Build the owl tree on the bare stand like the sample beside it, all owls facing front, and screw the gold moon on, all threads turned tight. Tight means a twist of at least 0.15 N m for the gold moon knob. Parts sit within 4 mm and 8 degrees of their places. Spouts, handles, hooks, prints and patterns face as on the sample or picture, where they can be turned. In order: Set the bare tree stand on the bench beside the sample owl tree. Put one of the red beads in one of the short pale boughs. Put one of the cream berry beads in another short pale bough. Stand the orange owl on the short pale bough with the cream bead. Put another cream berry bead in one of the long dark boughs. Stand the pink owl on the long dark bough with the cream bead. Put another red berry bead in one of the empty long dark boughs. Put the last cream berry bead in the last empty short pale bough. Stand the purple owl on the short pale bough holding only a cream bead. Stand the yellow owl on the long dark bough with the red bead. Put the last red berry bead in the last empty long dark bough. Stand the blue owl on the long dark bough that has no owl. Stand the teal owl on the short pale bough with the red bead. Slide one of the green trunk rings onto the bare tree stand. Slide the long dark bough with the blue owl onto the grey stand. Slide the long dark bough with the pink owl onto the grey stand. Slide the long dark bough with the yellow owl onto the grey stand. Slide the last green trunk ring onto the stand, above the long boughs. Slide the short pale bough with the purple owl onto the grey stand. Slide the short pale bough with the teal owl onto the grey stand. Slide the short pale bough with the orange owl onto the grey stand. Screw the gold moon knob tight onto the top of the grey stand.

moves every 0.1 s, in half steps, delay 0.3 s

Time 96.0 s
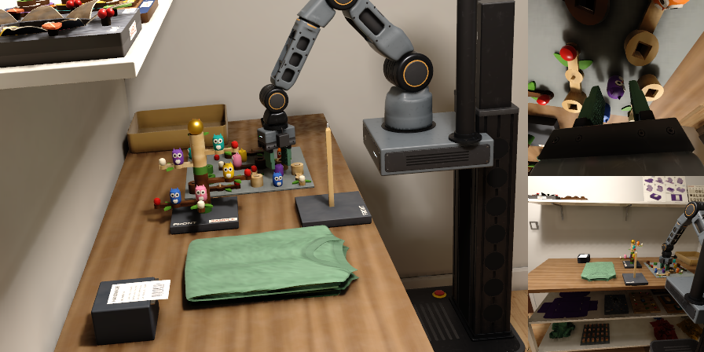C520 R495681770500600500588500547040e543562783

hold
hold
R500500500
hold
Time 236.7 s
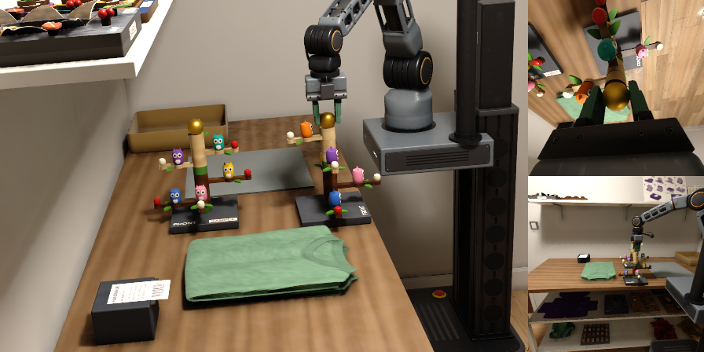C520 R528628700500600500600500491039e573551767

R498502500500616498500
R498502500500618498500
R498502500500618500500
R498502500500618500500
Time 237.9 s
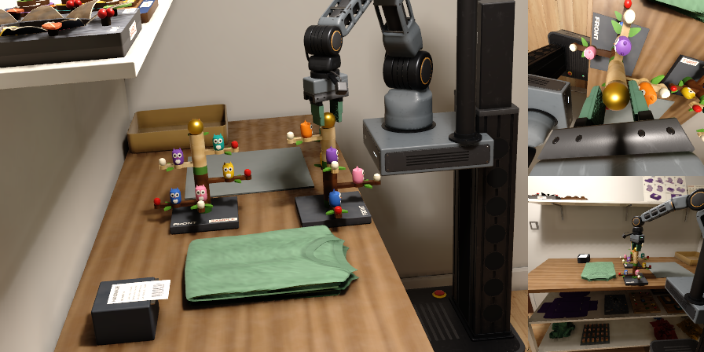C520 R528628699500600500403500474039e573551766

hold
R498502502500504498500
hold
hold
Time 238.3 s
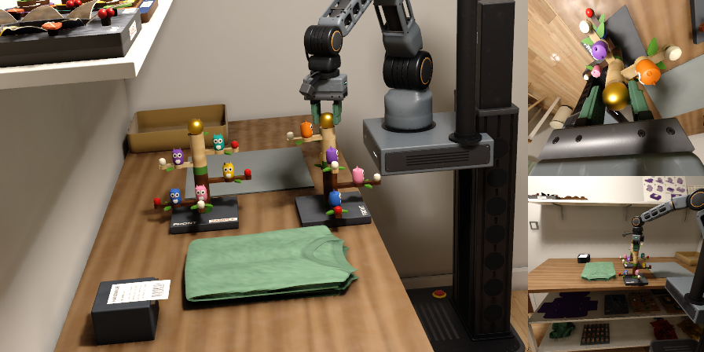C520 R528628699500600500406500535039e573551766

R498502502500500500510
R498502502500500500506
hold
hold
R500500502500490500500
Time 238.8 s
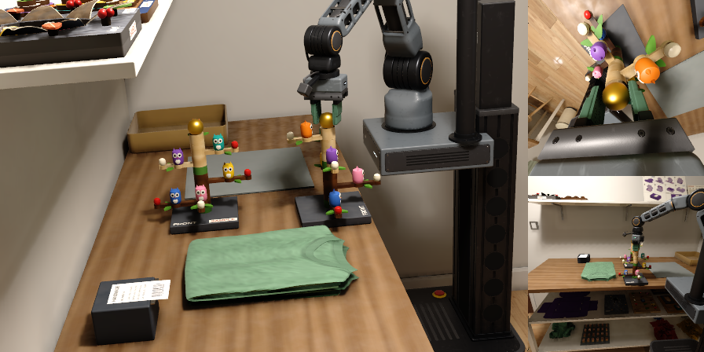C520 R528628699500600500407500537039e573551766

R502498500500450500500
R500498500500406500500
R500500500500386500500
R500500500500382500500
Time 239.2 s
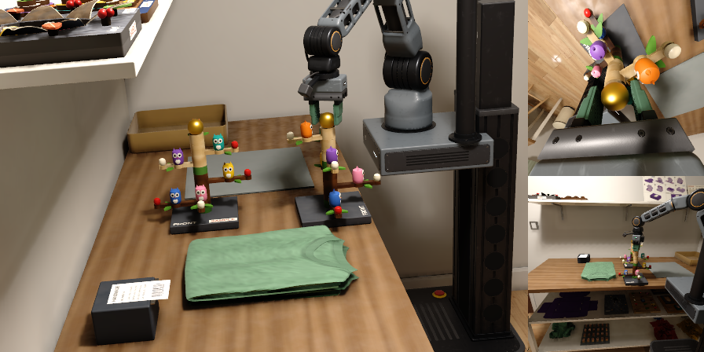C520 R528628700500600500404500529045e572551766

R500500500500384500500
R500500500500384500500
R500500500500384500500
R500500500500382500500
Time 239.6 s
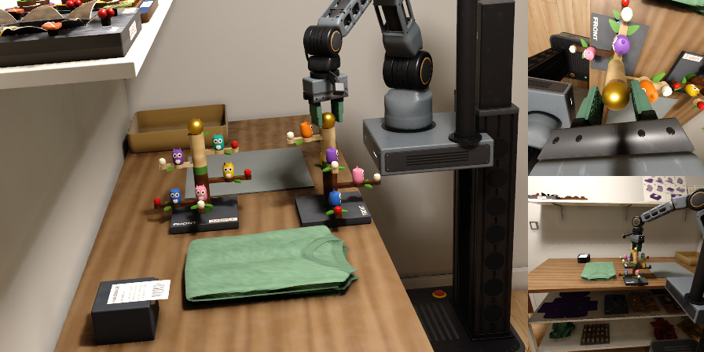C520 R528628700500600500421500439045e572551766

R500500500498382500500
R500500500498382500500
R498500502500382500500
R498500500500382500500
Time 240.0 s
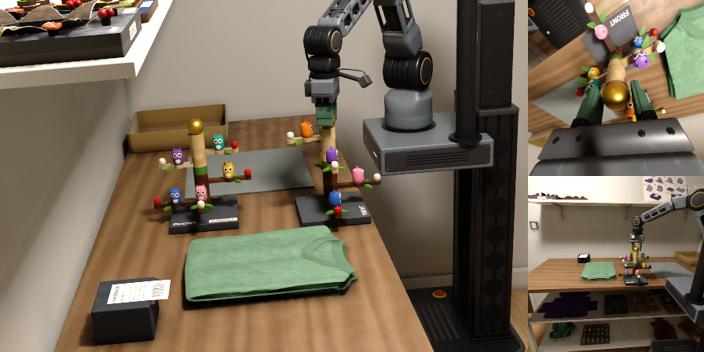C520 R528628700500600500498500400045e572551766

R500500500500384500500
R500500500500384500500
R500500500500382500500
R500500500498382500500
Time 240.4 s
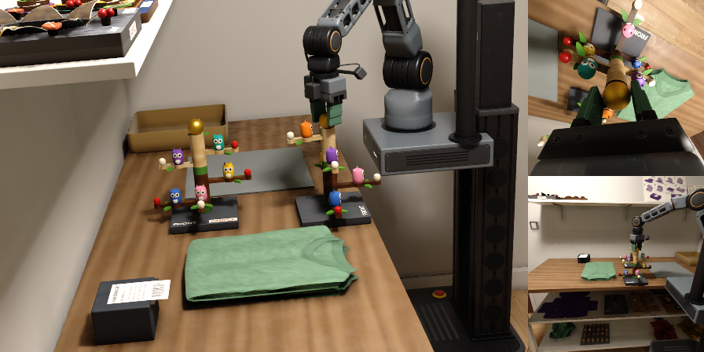C520 R527628700500600500569500428045e572551766

R500500500498384500500
R500498502500382502500
R500500500500382502500
R500500500500382500500
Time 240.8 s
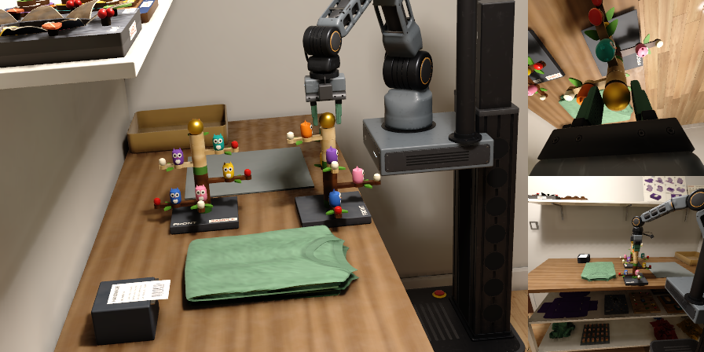C520 R528628700501600500598500519045e572551766

R500500500500384500500
R500500500500384500500
R500500500498382500500
R500500500498392500492
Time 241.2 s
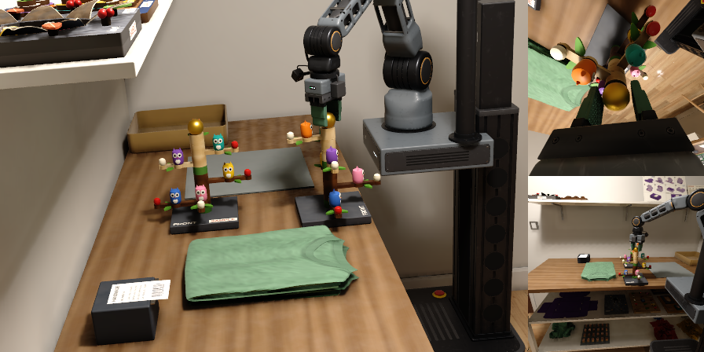C520 R528628700500600500557500582045e572551766

R500500502500434500500
R500500500500476500500
R500500500500496500500
hold
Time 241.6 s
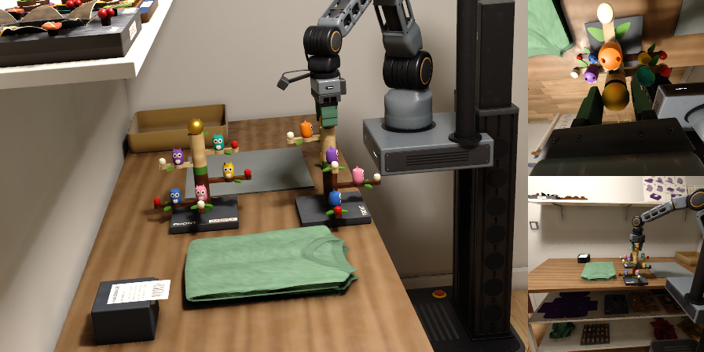C520 R528628700500600500476500597045e572551766

R500498502500500500492
hold
hold
R500498502500510500500
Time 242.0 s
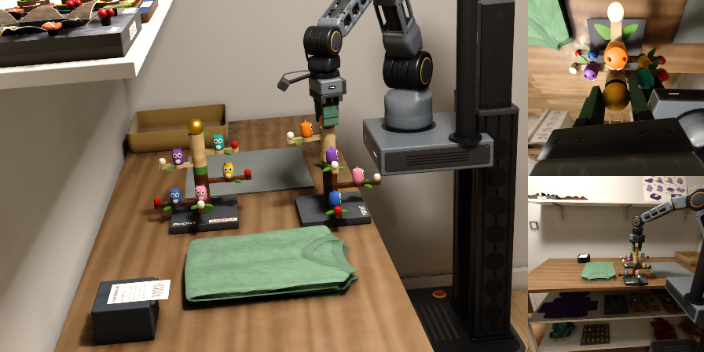C520 R528628700500600500474500597039e572551766

R500498502500550500500
R500500502502594500500
R500500502502612500500
R500500502502616500500
R500500502502616500500
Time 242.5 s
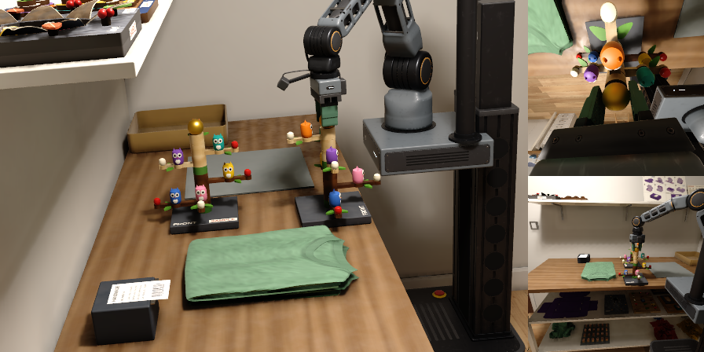C520 R528628700500600500491500600039e572551766

R500500500502616498500
R500500500502618498500
R500500500502618498500
R500500500500618500500
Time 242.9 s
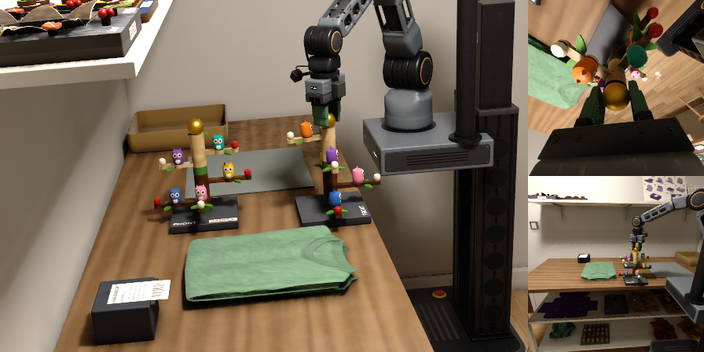C520 R528628700500600500577500564039e573551766

R498500500500616500500
R498500500500616498500
R498500500500616498500
R498500500500618498500
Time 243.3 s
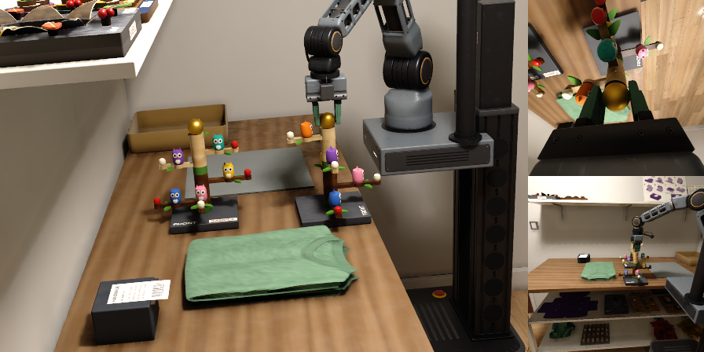C520 R528629700500600500598500479039e573551766

R498500500500618500500
R498500500500618500500
R498500500500618500500
R498500500500618500500
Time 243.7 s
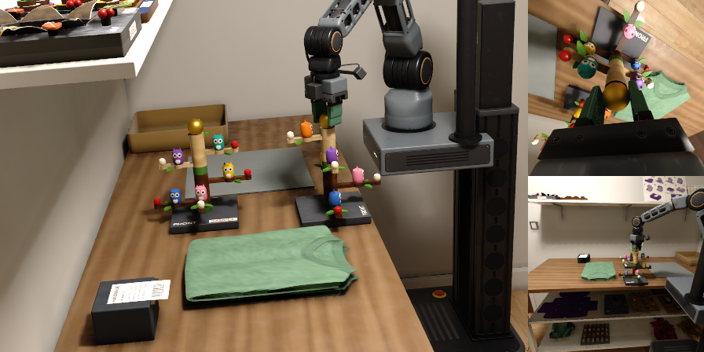C520 R528629700500600500546500411039e572551766

R498500502500618500500
R498500502500618500500
R498500502500618500500
R498500502500616500500
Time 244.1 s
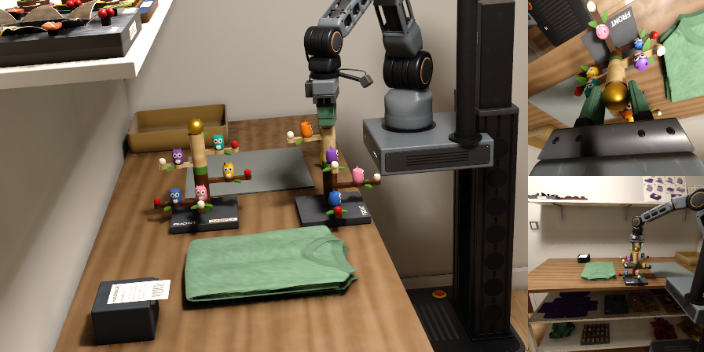C520 R528629700500600500460500408039e572551766

R498500502502618500500
R498500502502618500500
R498500502500608498500
R498500502500568498500
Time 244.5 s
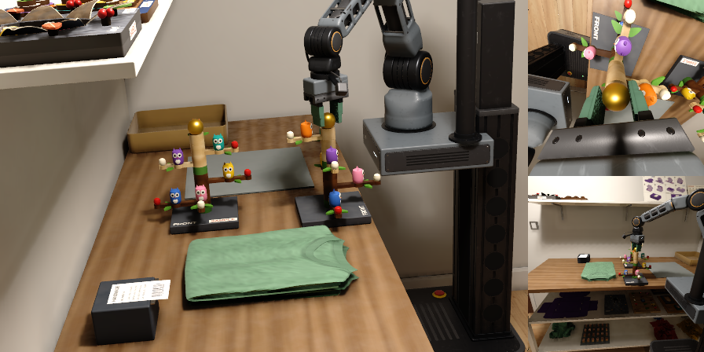C520 R528629699500600500404500474039e572551766

R498500502500524500500
hold
hold
R498500502500500500510
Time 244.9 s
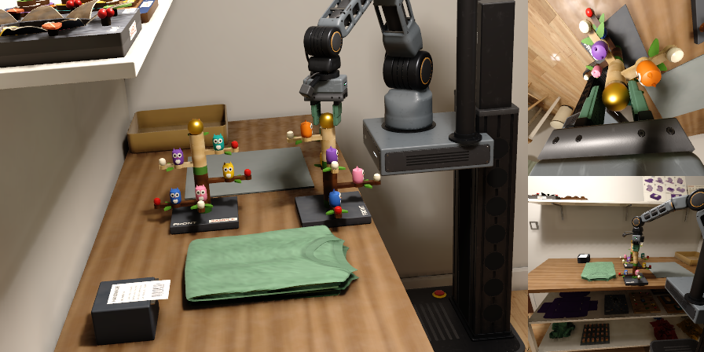C520 R528629699500600500407500536039e572551766

R498500502500500500506
hold
hold
R500500500500490500500
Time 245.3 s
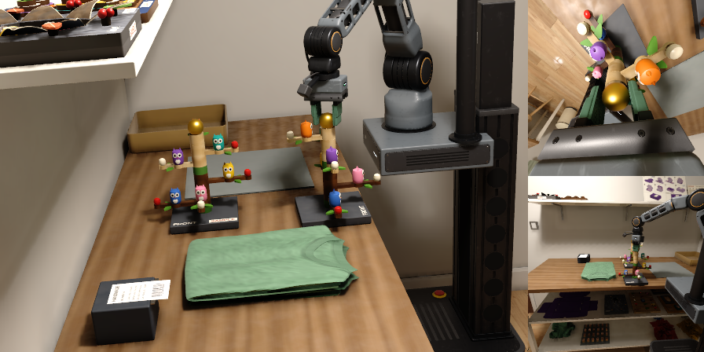C520 R528629700500600500407500537045e572551766

R500500500500450500500
R500500500500408500500
R500500500500390500500
R500500500500386500500
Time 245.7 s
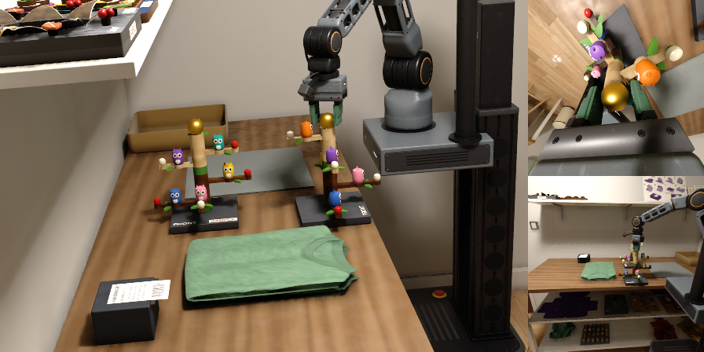C520 R527629700500600500404500529045e572551766

R500498500500386500500
R500498500500386500500
R500500502498386500500
R500500502498386500500
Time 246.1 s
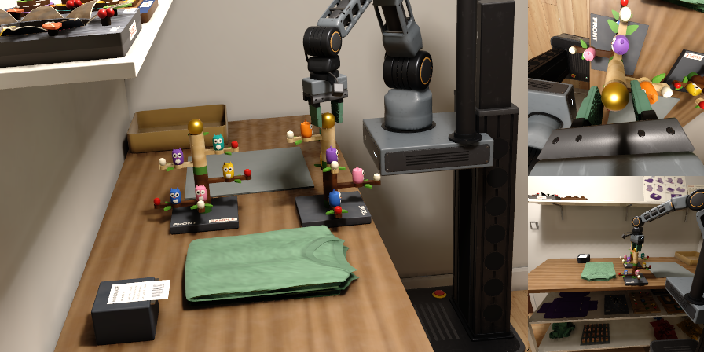C520 R528629700500600500420500440045e572551766

R500500500500386500500
R500500500500386500500
R500500500500386500500
R500500500500386500500
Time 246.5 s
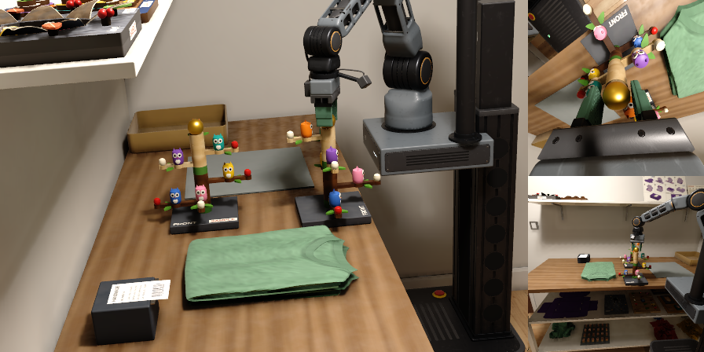C520 R528629700500600500494500400045e572551766

R500500500500386500500
R500500500498386500500
R500500500498384500500
R500500500500386500500
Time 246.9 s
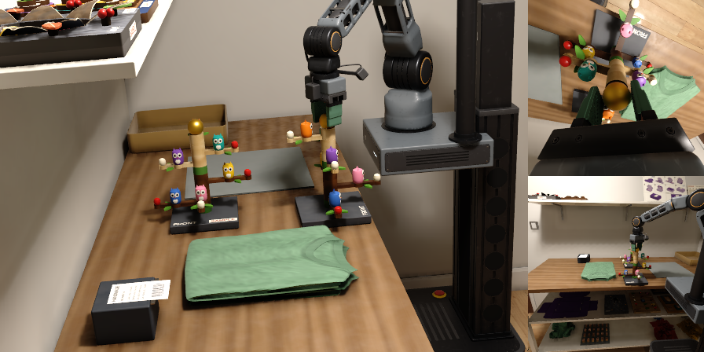C520 R528629700500600500572500430045e572551766

R500500500500386502500
R500500500498386500500
R500498502500384500500
R498500500500386500500
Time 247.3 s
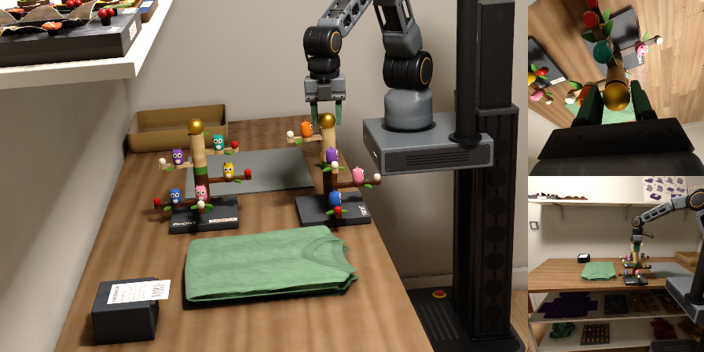C520 R528629700500600500600500510045e572551766

R500500500500386500500
R500500500498386500500
R500500500498386500500
R500500500500386500500
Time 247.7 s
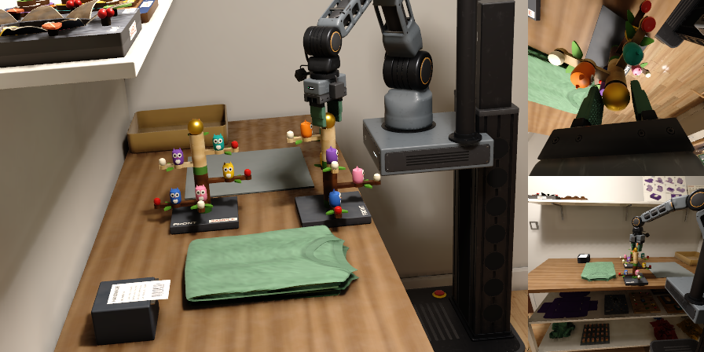C520 R528629700500600500556499583045e572551766

R500500500500384502500
R500500500498394500492
R500500502500434500500
R498500502500476500500
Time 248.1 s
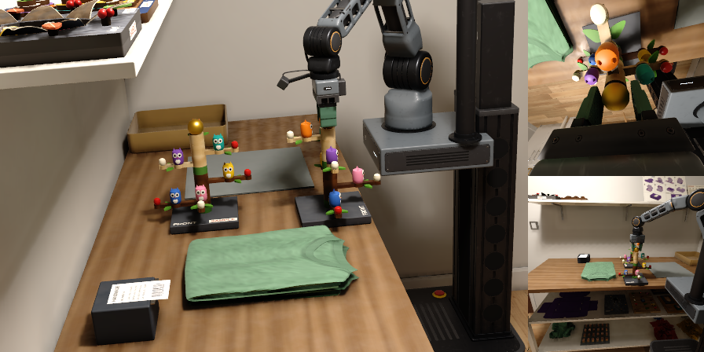C520 R528629700500600500473500596045e572551766

R500500500
hold
R498498502500502500492
hold
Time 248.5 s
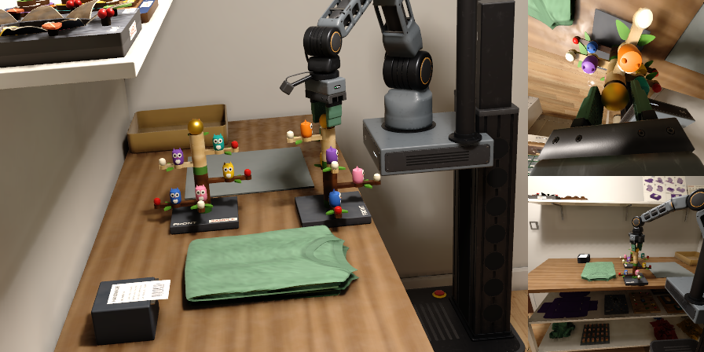C520 R528629700500600500446500584039e572551766

hold
R500498502500508500500
R500498502500546500500
R500498502500588500500
R498498502502608500500
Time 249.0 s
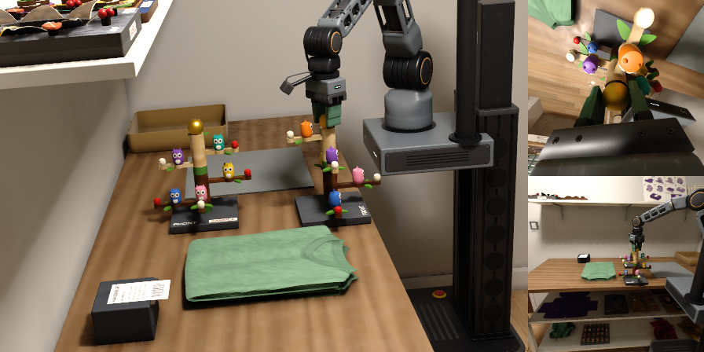C520 R528629700500600500447500584039e572551766

R498498502502610500500
R498498502502610500500
R498500502502610500500
R498500502502610500500
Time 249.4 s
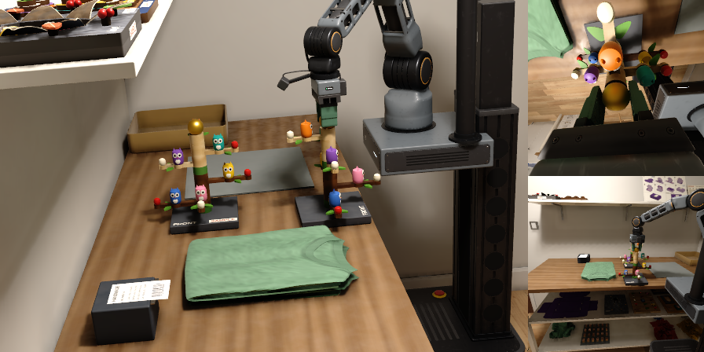C520 R528629700500600500509500600039e572551766

R498500502502610500500
R500500502502610498500
R498500500502610498500
R498500500502610498500
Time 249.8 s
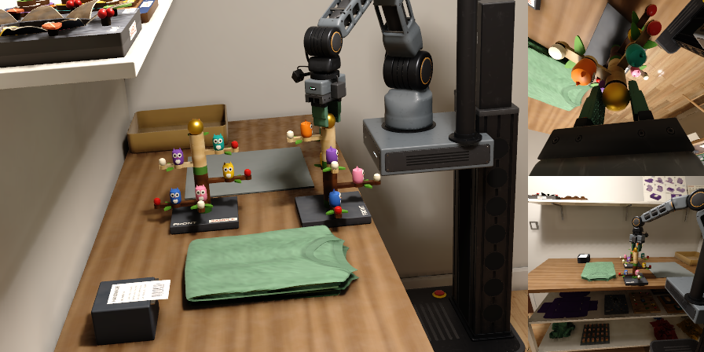C520 R528629700500600500580500560039e573551766

R498500500500610498500
R498500500500610498500
R498500500500610498500
R498500500500610498500
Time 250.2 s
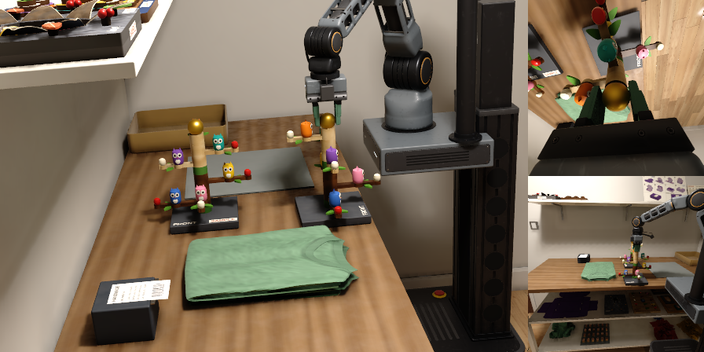C520 R528629700500600500598500481039e572551766

R498500500500610498500
R498500500500612500500
R498500500500612500500
R498500502500612500500
